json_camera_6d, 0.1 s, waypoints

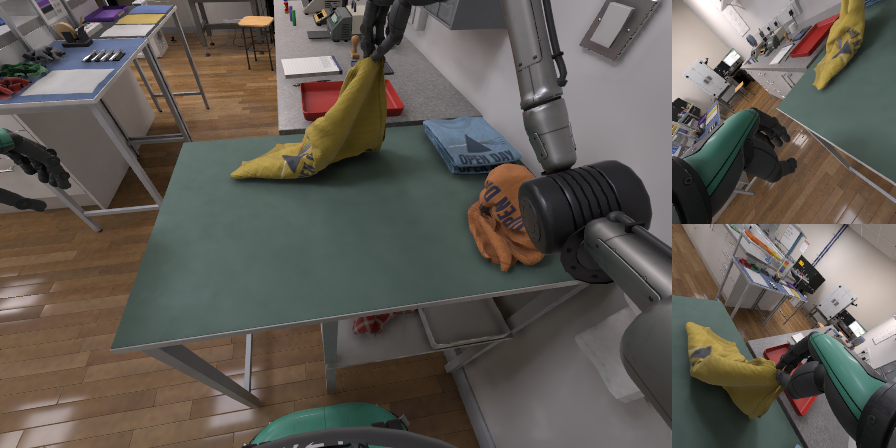R 70 -306 487, -19 48 86, -67 -70 24, 0, tips 16 44 122, 21 59 126, 4 59 126, -13 52 121, -27 54 110. L -429 -48 401, 4 51 86, -27 83 -48, 27, tips 15 -26 125, 21 -67 125, 4 -68 125, -13 -68 121, -28 -70 109. Base. Head -8 45. Camera 1326, 1 -64 -77
{"right": {"position": [0.070, -0.306, 0.487], "rotation": [-0.716, 0.533, -0.451, -0.672, -0.700, 0.240], "gripper": 0.000, "thumb": [0.016, 0.044, 0.122], "index": [0.021, 0.059, 0.126], "middle": [0.004, 0.059, 0.126], "ring": [-0.013, 0.052, 0.121], "little": [-0.027, 0.054, 0.110]}, "left": {"position": [-0.429, -0.048, 0.401], "rotation": [0.963, 0.212, -0.167, -0.268, 0.834, -0.483], "gripper": 0.027, "thumb": [0.015, -0.026, 0.125], "index": [0.021, -0.067, 0.125], "middle": [0.004, -0.068, 0.125], "ring": [-0.013, -0.068, 0.121], "little": [-0.028, -0.070, 0.109]}, "base": [0.000, 0.000, 0.000], "head": [-0.140, 0.785]}

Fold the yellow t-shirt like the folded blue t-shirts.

{"right": {"position": [0.071, -0.306, 0.488], "rotation": [-0.714, 0.533, -0.454, -0.677, -0.691, 0.254], "gripper": 0.000, "thumb": [0.019, 0.067, 0.111], "index": [0.020, 0.039, 0.118], "middle": [0.004, 0.050, 0.121], "ring": [-0.013, 0.052, 0.121], "little": [-0.027, 0.055, 0.110]}, "left": {"position": [-0.429, -0.048, 0.402], "rotation": [0.965, 0.207, -0.161, -0.260, 0.835, -0.485], "gripper": 0.027, "thumb": [0.015, -0.025, 0.125], "index": [0.021, -0.067, 0.125], "middle": [0.004, -0.068, 0.125], "ring": [-0.013, -0.067, 0.121], "little": [-0.027, -0.069, 0.109]}, "base": [0.000, -0.001, 0.000], "head": [-0.142, 0.785]}
